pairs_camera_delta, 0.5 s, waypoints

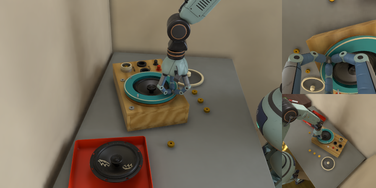R 117 -6 1001, -1 82 57, -86 -30 42, 16, tips 0 -16 132, 13 7 132, -14 8 132. Base. Camera 688, 1 -82 -58

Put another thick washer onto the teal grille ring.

position x=-42 y=-19 z=-34 rotation rx=+0.5 ry=-7.8 rz=-5.4 grip=+11 thumb thumb_x=+0 thumb_y=-5 thumb_z=+1 index index_x=+5 index_y=+4 index_z=+1 middle middle_x=-6 middle_y=+3 middle_z=+1 | base forward=+0 left=+0 turn_left=+0.0
